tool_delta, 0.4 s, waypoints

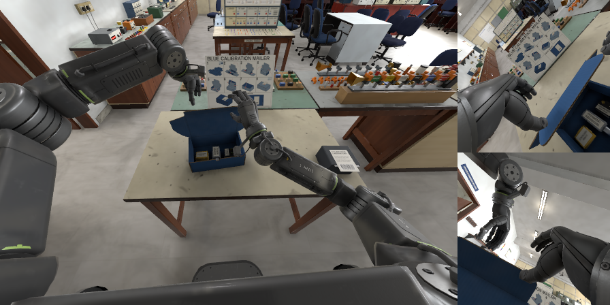R 11 295 452, -49 27 83, -5 -96 29, 48, tips 12 9 105, 18 70 106, 3 70 105, -11 70 102, -23 72 92. L -119 294 503, 0 100 0, -14 0 -99, 48, tips 12 -9 104, 18 -70 105, 3 -70 105, -11 -70 102, -23 -72 92. Base. Head -4 50. Camera 591, 0 77 64, 100 0 0

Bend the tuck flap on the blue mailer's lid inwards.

R489487529502500500489t500506500i500493500m500493500r500493500l500495499 L500500500500500500501t500500500i500500500m500500500r500500500l500501500 B500500500
